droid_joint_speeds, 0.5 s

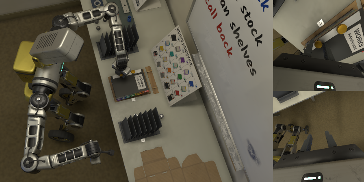R joints 84 86 -75 111 -87 99 6, 355 -414 247, 0 0 -100, 34 -94 0, 44. L joints 81 39 -104 107 77 -73 135, 401 141 73, 0 0 -100, 90 -43 0, 34. Torso joints 397. Base. Camera 501 -643 1916, 1 35 -94, 99 15 6

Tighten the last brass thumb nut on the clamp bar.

[0.00, 0.00, 0.00, 0.00, 0.00, 0.00, 0.00, 0.60, 0.06, -0.01, -0.07, 0.00, 0.03, 0.04, -0.76, 1.00, -0.001, 0.000, 0.000, 0.000]
